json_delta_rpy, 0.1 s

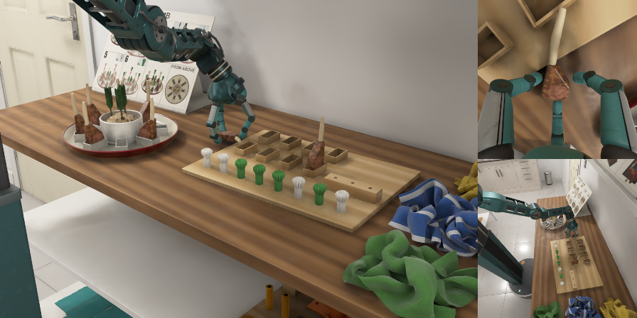R 614 114 881, 2 1 -100, -54 84 0, 59, tips 0 -37 152, 33 19 152, -33 19 152. Base. Camera -402 -833 1415, 68 61 -40, 66 -75 -1

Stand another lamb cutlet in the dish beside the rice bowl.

{"arm": {"grip": 0.35, "thumb": {"thumb_x": 0.0, "thumb_y": 2.7, "thumb_z": 0.0}, "index": {"index_x": -2.3, "index_y": -1.3, "index_z": 0.0}, "middle": {"middle_x": 2.3, "middle_y": -1.3, "middle_z": 0.0}}}
